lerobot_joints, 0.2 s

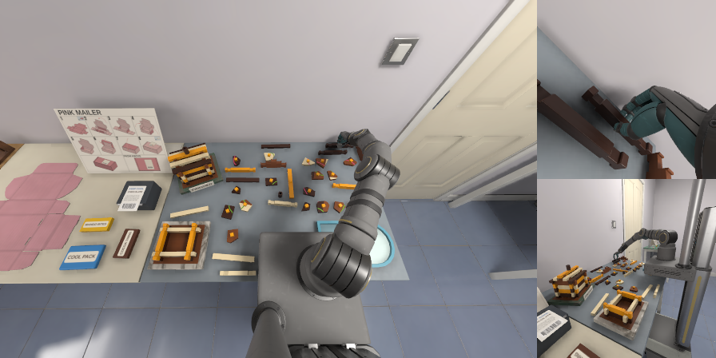R joints 34 78 19 46 17 21 -51, 675 -225 26, 12 0 -99, 99 1 12, 10, tips 13 28 104, 17 51 105, 3 51 105. Torso joints 587. Base. Head 0 58. Camera 9 158 744, 53 0 -85, 0 -100 0
{"j1.pos": 34.4, "j2.pos": 77.8, "j3.pos": 19.4, "j4.pos": 45.8, "j5.pos": 16.9, "j6.pos": 21.0, "j7.pos": -51.1, "grip.pos": 12, "thumb_x.pos": 12.7, "thumb_y.pos": 28.2, "thumb_z.pos": 104.5, "index_x.pos": 17.3, "index_y.pos": 50.5, "index_z.pos": 105.3, "middle_x.pos": 3.3, "middle_y.pos": 51.0, "middle_z.pos": 105.3, "t1.pos": 586.7, "forward.pos": 0.0, "left.pos": 0.0, "turn_left.pos": 0.0, "pan.pos": 0.0, "tilt.pos": 58.1}

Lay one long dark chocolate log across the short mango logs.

{"j1.pos": 35.1, "j2.pos": 70.3, "j3.pos": 19.2, "j4.pos": 54.2, "j5.pos": 17.2, "j6.pos": 19.7, "j7.pos": -49.6, "grip.pos": 0, "thumb_x.pos": 13.5, "thumb_y.pos": 36.5, "thumb_z.pos": 102.1, "index_x.pos": 17.0, "index_y.pos": 44.9, "index_z.pos": 103.8, "middle_x.pos": 3.4, "middle_y.pos": 48.7, "middle_z.pos": 104.3, "t1.pos": 586.8, "forward.pos": -0.1, "left.pos": 0.0, "turn_left.pos": 0.0, "pan.pos": 0.0, "tilt.pos": 58.1}
